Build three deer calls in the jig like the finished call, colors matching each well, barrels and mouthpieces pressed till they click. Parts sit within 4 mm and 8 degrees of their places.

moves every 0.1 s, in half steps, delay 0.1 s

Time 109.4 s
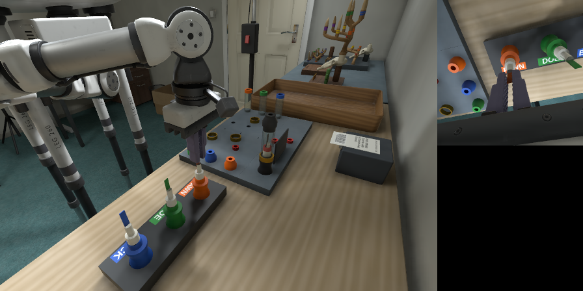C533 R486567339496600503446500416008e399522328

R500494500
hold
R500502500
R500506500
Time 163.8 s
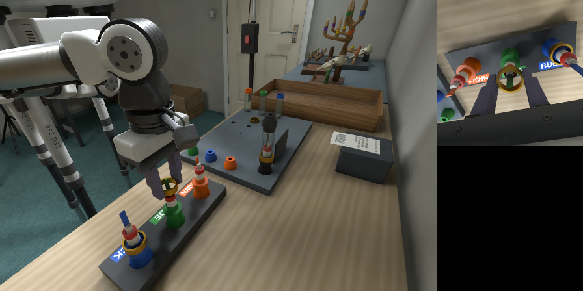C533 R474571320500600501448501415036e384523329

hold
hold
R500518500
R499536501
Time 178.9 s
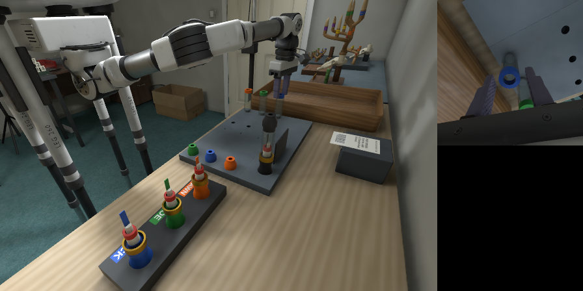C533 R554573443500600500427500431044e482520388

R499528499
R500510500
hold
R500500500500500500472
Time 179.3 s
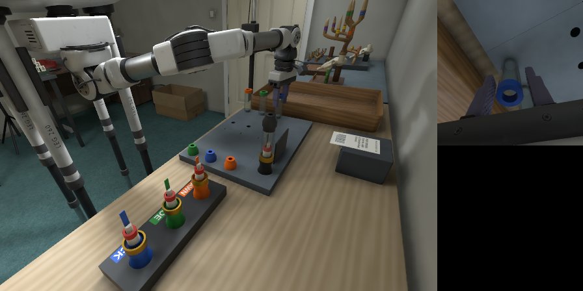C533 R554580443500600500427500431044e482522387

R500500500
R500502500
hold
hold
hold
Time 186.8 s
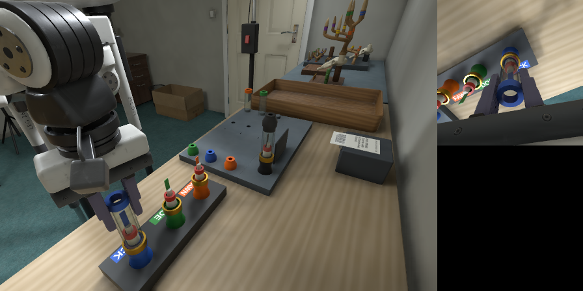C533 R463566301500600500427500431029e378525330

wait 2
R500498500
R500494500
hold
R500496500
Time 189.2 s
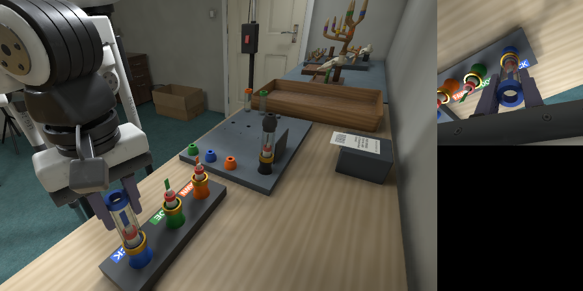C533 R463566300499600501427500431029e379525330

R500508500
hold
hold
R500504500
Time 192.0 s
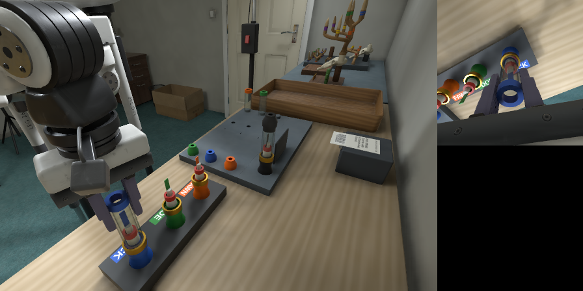C533 R463566300499600501427500431029e379525330

hold
hold
R500486500
R500466500
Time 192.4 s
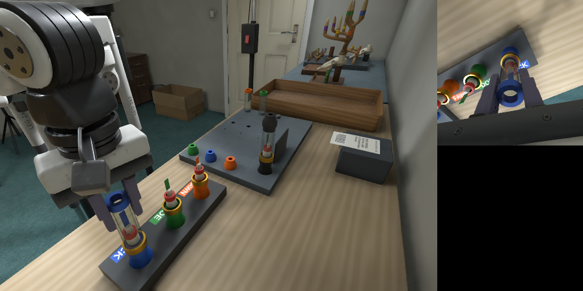C533 R463566300499600500427500431029e379525330

R500454500
R500460500
R500476500
hold
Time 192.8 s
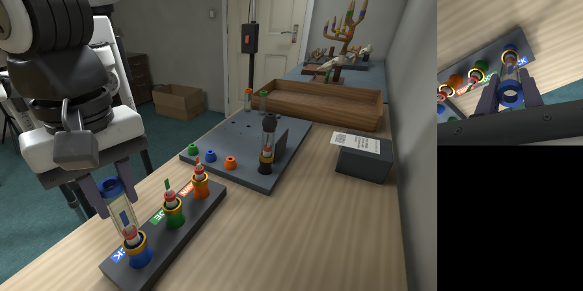C533 R463558300499600501427500431029e380521330

hold
hold
R500510500
R500518500
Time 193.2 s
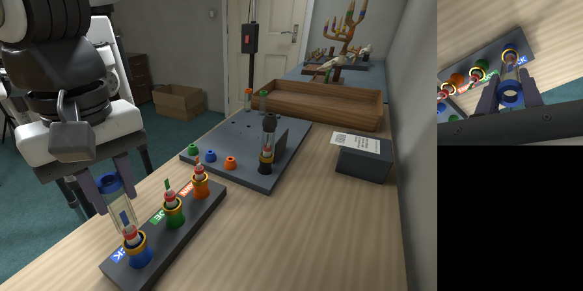C533 R463558300499600501427500431029e380521330

R500526500
R500528500
R500528500
R500524500
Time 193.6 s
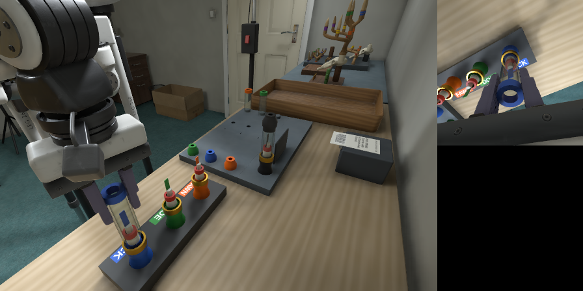C533 R463563300499600501427500431029e379523330

R500514500
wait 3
R500500500
R500502500
R500506500
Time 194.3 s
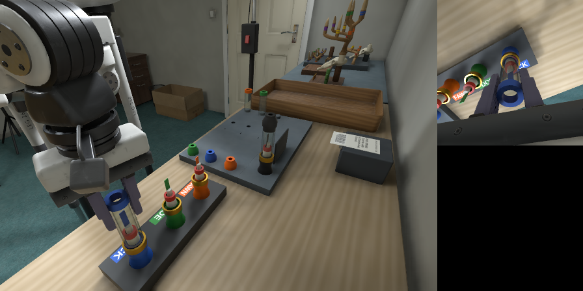C533 R463566300499600501427500431029e379525330

R499508499
R499508499
R500512500
hold
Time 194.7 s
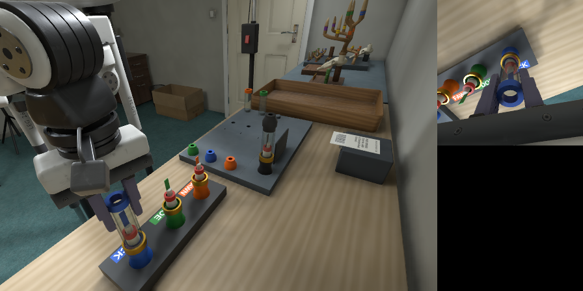C533 R463566300499600501428500431029e379525330

R501502499
R499502499
hold
R500502500
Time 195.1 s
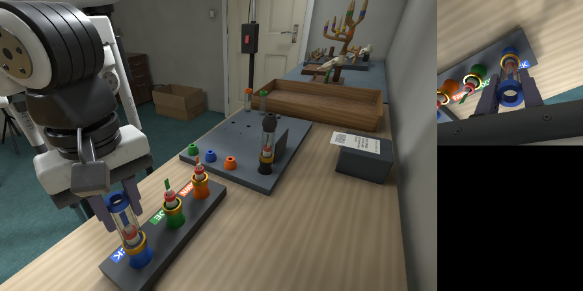C533 R463566300499600501427500431029e379525330

hold
hold
R500500500
R500496500
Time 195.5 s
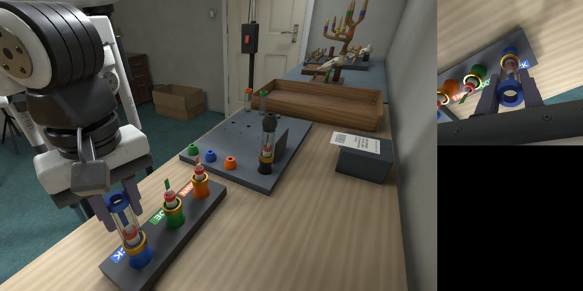C533 R463566300499600501427500431029e379525330

R500492500
hold
hold
R500502500
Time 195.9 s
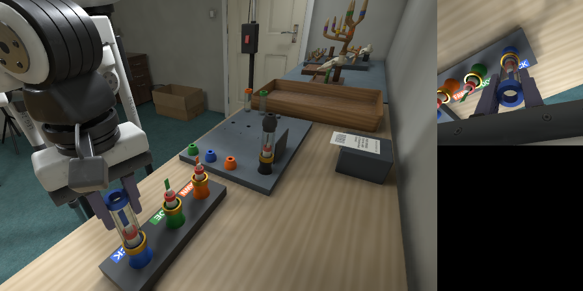C533 R463565300499600501427500431029e379525330

R500506500
R500508500
R500508500
R500506500
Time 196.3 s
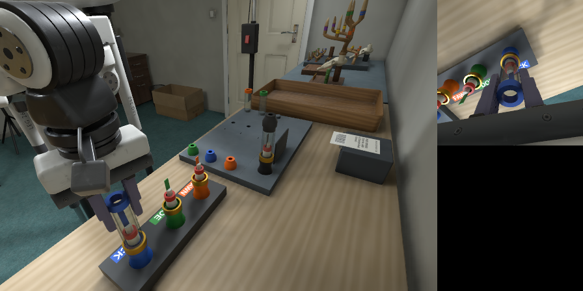C533 R463566300499600501427500431029e379525330

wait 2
R500504500
R500498500
R500494500
R500492500
hold
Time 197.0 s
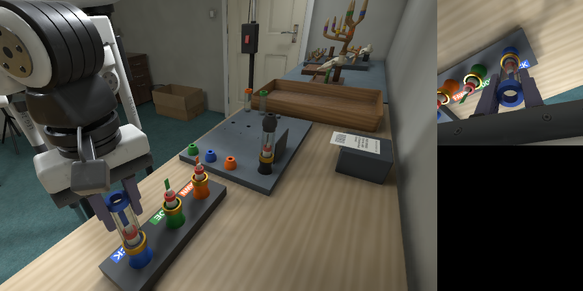C533 R463566300499600501427500431029e379525330

R499500501
R499504501
R500506500
R500508500
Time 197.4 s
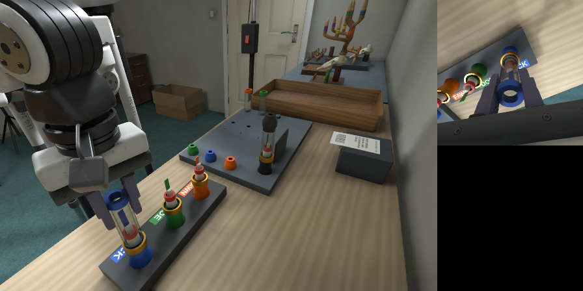C533 R463566301499600501428500431029e379525330

R500508500
hold
hold
R500504500
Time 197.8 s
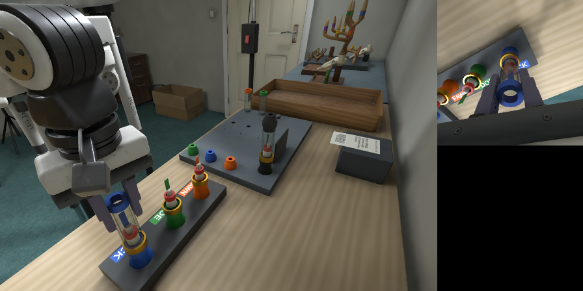C533 R463567301499600500427500431029e378525330

R500508500
R500514500
R500516500
R500520500
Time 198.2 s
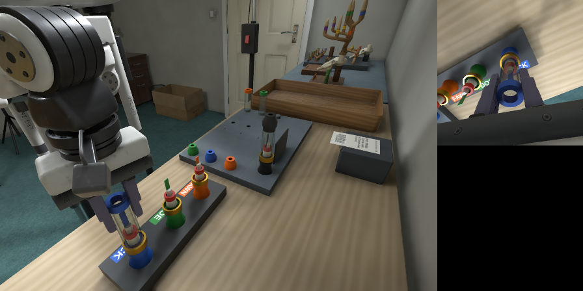C533 R463567301499600500428500431029e378526330

R500524500
R500524500
R501528499
R501532499
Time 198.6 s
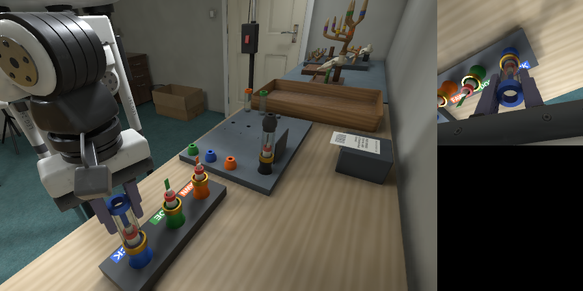C533 R463568301500600500427500431029e378526330

R501536499
R501540499
R500538500
R501542499
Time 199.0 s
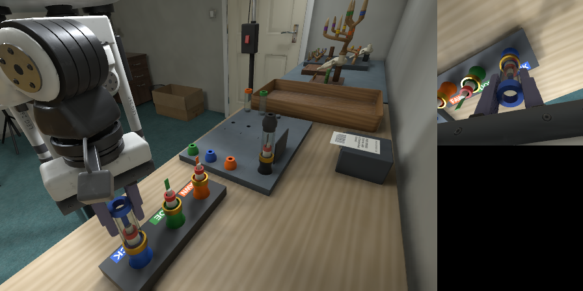C533 R463569301500600500427500431029e378527329

R503504497
hold
hold
R499506501499500499500
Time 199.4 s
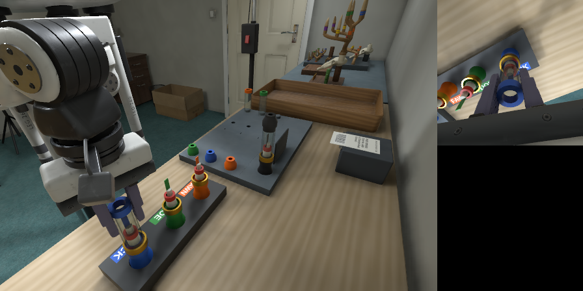C533 R463569300499600501427500431029e379527329

hold
hold
R500500500
hold
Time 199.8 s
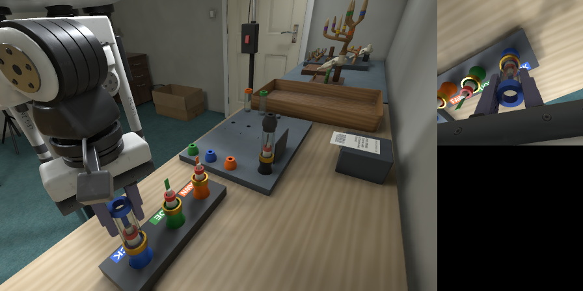C533 R463569301500600500427500431029e378527330

hold
hold
R500500500500500500515
hold
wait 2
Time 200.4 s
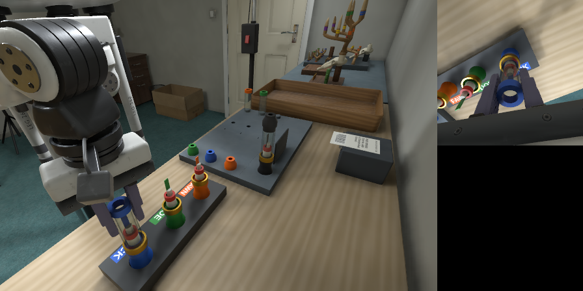C533 R463569301500600500427500431029e378527330

hold
hold
hold
hold
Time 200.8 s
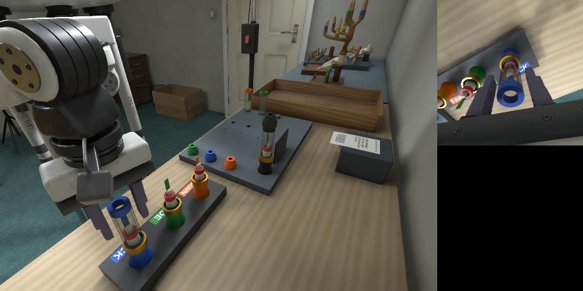C533 R463569301500600500427500431044e378527330

R500474500
R501446501
R504436510
R510444520
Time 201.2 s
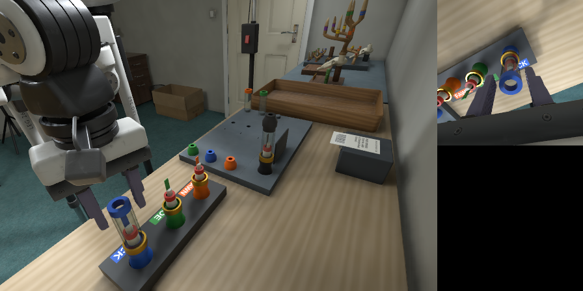C533 R463562301500600500427500431044e379524330

R525460545500498500500
R539476573500496500500
R548488592500494500500
R550494597
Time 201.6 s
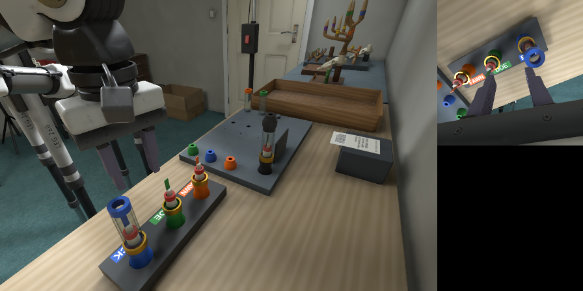C533 R469554313500600500429500430044e382519331

R552498599501496501500
R553498600503494500500
R555500599501494499500
R552502599500496500500
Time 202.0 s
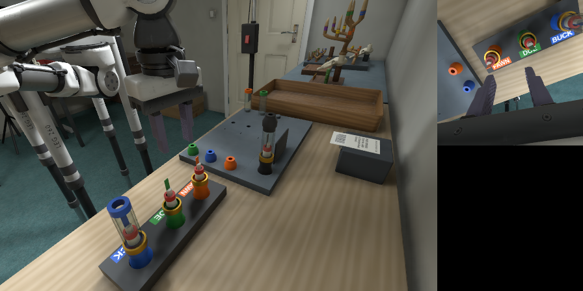C533 R480553334499600500431500427044e390516330

R552504599500496500500
R552504599501494499500
R552506599501494499500e566482510
R553506598500496500500
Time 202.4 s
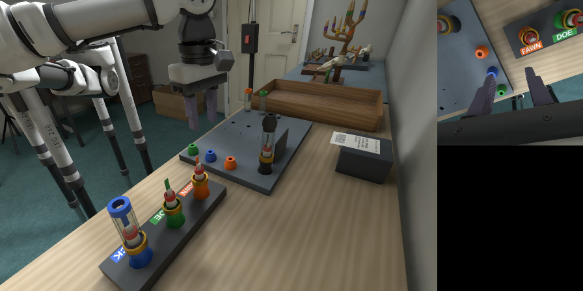C533 R490554356500600500434500425044e403514331

R552506599500496500500
R552506599501494499500
R552504599501494499500
R553504598500494500500
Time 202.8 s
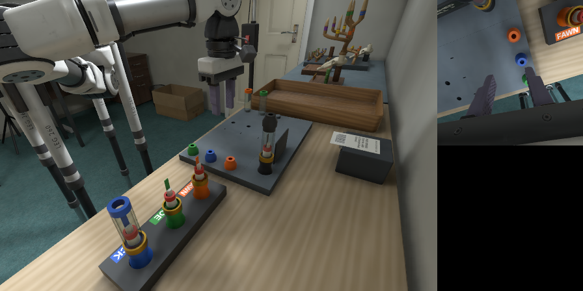C533 R501556377500600500437500422044e419510335

R553506598
R552506599501496499500
R552506599501494499500e590516540
R552506599e593522546
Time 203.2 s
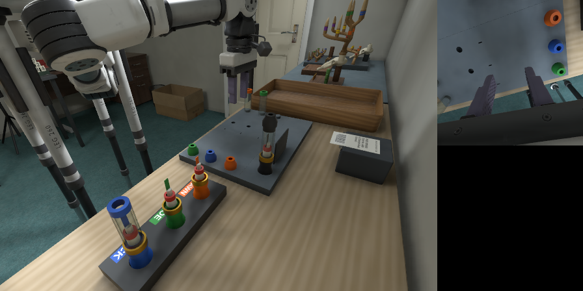C533 R512557399499600500440500420044e438508343

R552508599499496499500
R552508599499494499500
R552510599501494499500
R553512598501494499500
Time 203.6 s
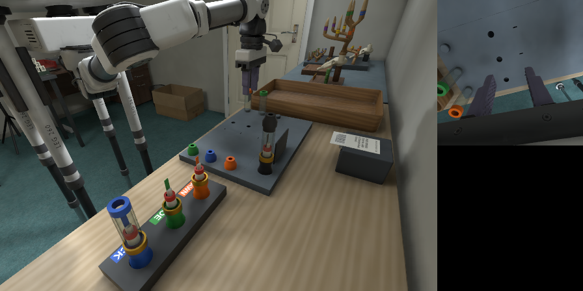C533 R523558420499600500443499418044e457510355

R552514596
R550514597500496500500
R549518593500494500500
R544526584
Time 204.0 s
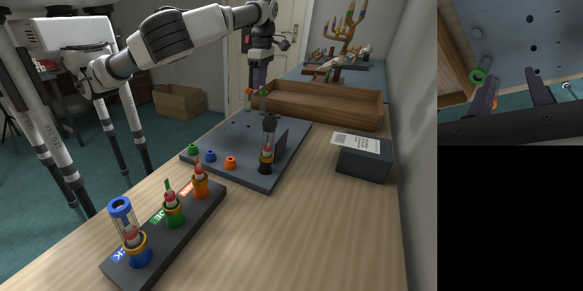C533 R534561442499600500446499416044e472512372

R531532558500498497500
R518534532500498497500
R508522512
R504508504
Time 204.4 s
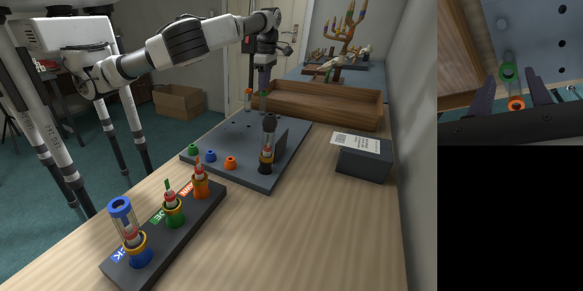C533 R539568453500600499448499415044e479516384

hold
hold
R499526499
R500552500
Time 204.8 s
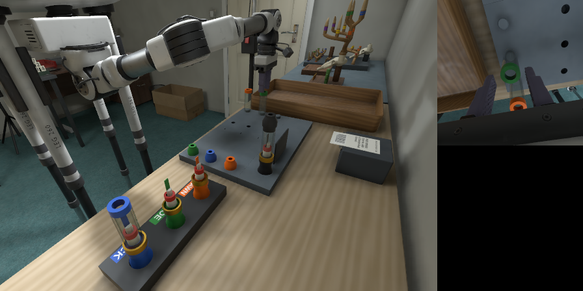C533 R539569453500600500448500415044e480517385

R500558500
R500548500
R500526500
hold
